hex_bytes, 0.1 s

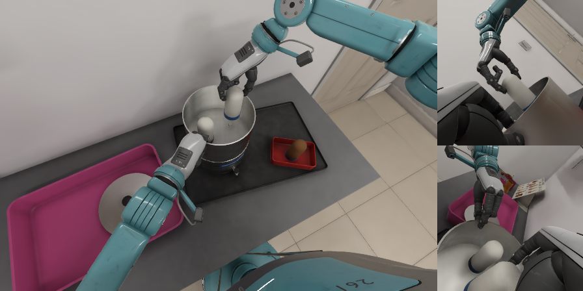R 52 407 353, 0 100 0, -96 0 -29, 27, tips 15 18 124, 15 75 125, 6 45 63. L -27 467 233, 23 79 56, -30 61 -73, 0, tips 16 -39 124, 17 -55 125, 7 -45 63. Base. Camera 707, 2 90 44, 100 -2 0

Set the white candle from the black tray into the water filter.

7FF7FF8C9800800800E09800800800800800800800800800800800800800800800FFF800800800800800800800800800800800800
